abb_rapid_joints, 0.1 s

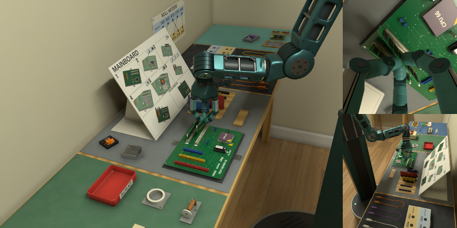R joints -66 12 87 -40 -102 -87, 291 307 74, 2 3 -100, -83 56 1, 0, tips 0 -5 149, 9 5 152, -6 3 150. Torso joints 811. Base. Camera -546 805 723, 77 -35 -54, -45 -89 -7
MoveAbsJ [-66.2,12.0,87.4,-40.4,-102.1,-86.8], vmax, fine, tool0;
g_MoveTo 0.0;
Set_thumb [0.0,-5.1,148.7];
Set_index [9.4,5.4,151.8];
Set_middle [-5.5,3.2,149.9];
Set_torso [811.1];
Set_base [0.0,0.0,0.0];

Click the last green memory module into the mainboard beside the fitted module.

MoveAbsJ [-68.1,13.2,81.8,-40.0,-94.5,-93.0], vmax, fine, tool0;
g_MoveTo 54.5;
Set_thumb [0.0,26.9,120.1];
Set_index [-34.7,-20.4,97.2];
Set_middle [34.5,-19.6,99.9];
